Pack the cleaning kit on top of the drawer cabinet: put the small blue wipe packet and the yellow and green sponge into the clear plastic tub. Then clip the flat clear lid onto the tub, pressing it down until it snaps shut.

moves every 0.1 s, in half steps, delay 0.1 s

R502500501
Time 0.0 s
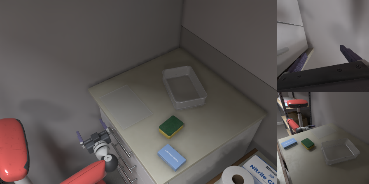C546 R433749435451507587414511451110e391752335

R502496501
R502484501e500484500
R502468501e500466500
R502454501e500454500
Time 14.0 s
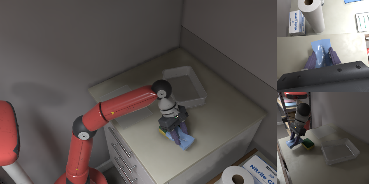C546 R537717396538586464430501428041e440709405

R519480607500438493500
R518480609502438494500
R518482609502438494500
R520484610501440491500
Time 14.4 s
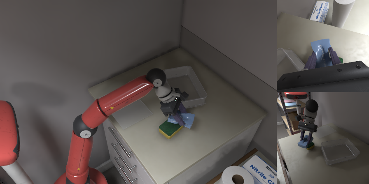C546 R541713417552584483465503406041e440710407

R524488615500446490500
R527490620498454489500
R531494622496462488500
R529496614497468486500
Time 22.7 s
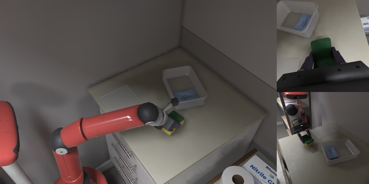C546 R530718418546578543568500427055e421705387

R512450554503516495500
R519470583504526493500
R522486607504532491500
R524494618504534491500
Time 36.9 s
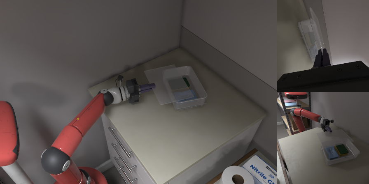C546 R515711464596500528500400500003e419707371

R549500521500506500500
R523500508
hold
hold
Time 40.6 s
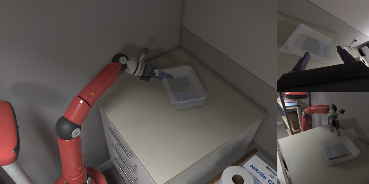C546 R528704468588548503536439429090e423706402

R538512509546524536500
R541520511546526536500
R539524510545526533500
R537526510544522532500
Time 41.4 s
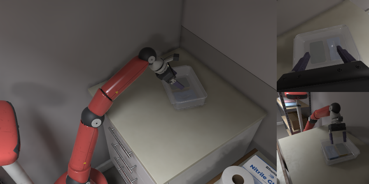C546 R541713472563576514523499403090e444716422

R497506498
R497502498
hold
hold
R506502502
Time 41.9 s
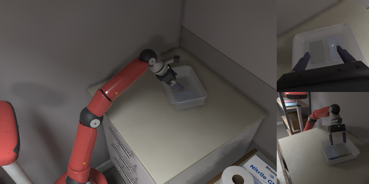C546 R541715472563576515523500403090e443715421

R515502503
R521504505499502502500
R519504503
R512504503
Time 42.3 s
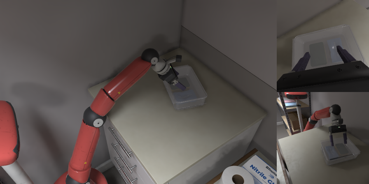C546 R544715473563576514522500403090e446717423

R506504502500500500500
hold
hold
R504502501
R507502500
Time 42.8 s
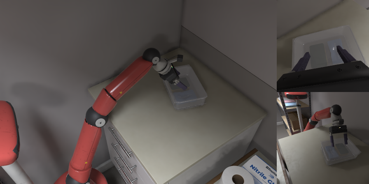C546 R545715473563576514522500402090e448718425

R510502500
R510504500
R508506498
R506508499
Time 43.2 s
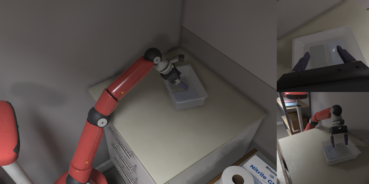C546 R547715474563576514522500402090e450719425

R506514499
R507522500
R507524500
hold
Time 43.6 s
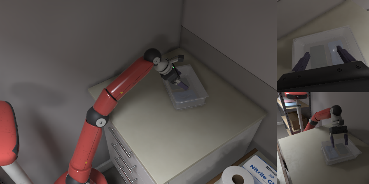C546 R547715474564575515522500402090e449718425

R507520500
R504514501
R498508499
R492504497
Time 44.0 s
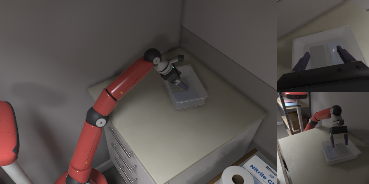C546 R547715474564576515522500402090e449718425

R488502497
R486502495
hold
hold
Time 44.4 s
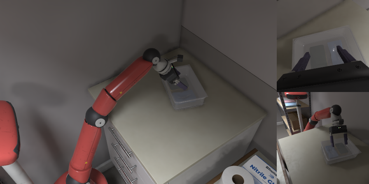C546 R545714473563576514522500402090e448718424

hold
R494494498
R485484497
R467466492
R445452485500500500520
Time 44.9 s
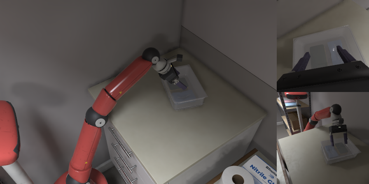C546 R544713473563577514522500402090e448718424

R424446480
R415450479
R427462482
R450476488
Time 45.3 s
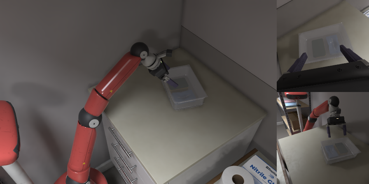C546 R530704470563576514522500403110e440714420

R477490494
R492496497
hold
hold
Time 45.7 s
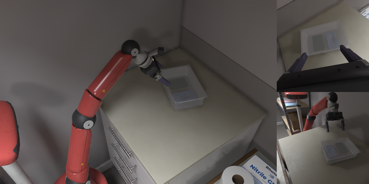C546 R524700469563576514522500402110e436712418

hold
hold
hold
hold
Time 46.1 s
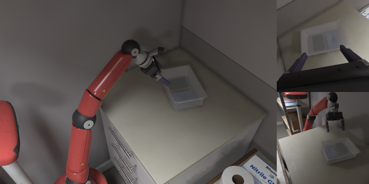C546 R524700469563577514522500402110e436712418

hold
hold
hold
hold
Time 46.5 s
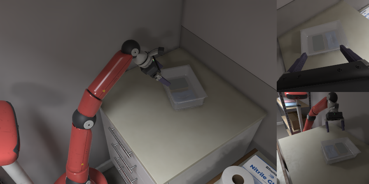C546 R524700469563577514522500402110e436712418

done
